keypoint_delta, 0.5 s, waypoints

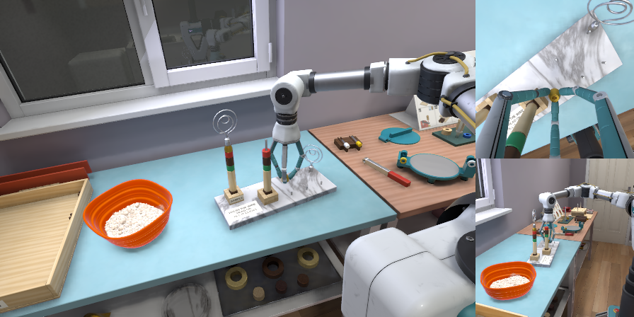R 112 550 732, -1 100 0, 72 0 -69, 19, tips 0 -16 199, 13 8 199, -13 8 199. Base. Camera 637, -4 53 84, 100 8 0

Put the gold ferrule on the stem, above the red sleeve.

R466334486511499490490499510t500513496i484491494m517490494 B500500500
